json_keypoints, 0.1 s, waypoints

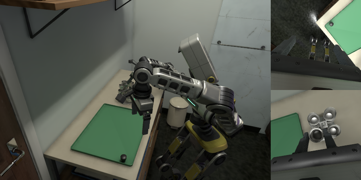R 318 -496 201, 40 -31 -86, -62 -79 0, 41. L 495 176 402, 0 0 -100, 0 -100 0, 110. Base. Camera 706 674 869, -30 -80 -52, -94 33 5
{"right": {"points": [269.9, -458.3, 304.1, 336.9, -472.1, 200.9, 299.6, -519.8, 200.9]}, "left": {"points": [494.5, 176.5, 521.9, 494.5, 111.3, 402.0, 494.5, 241.3, 401.8]}, "base": [0.0, 0.0, 0.000]}

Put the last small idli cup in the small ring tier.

{"right": {"points": [269.3, -459.0, 280.7, 333.3, -476.5, 177.6, 302.2, -516.7, 177.7]}, "base": [0.0, 0.1, 0.000]}
